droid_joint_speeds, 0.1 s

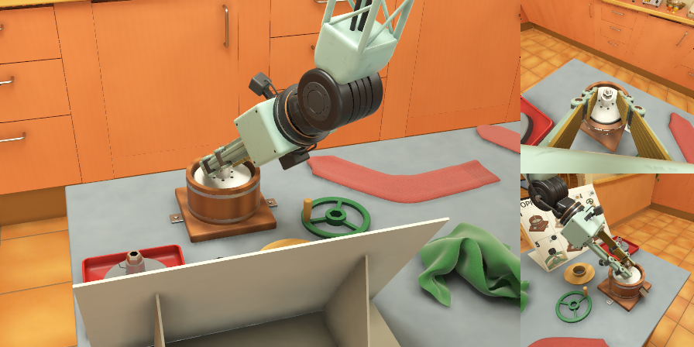R joints -28 46 119 5 -34 -2, 847 418 113, 69 31 -66, 41 -91 0, 48. Torso joints 156. Camera -110 643 706, 81 -25 -53, -29 -96 1

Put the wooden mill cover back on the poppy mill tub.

[0.00, -0.07, 0.01, 0.01, 0.06, -0.01, 0.73, 0.000]
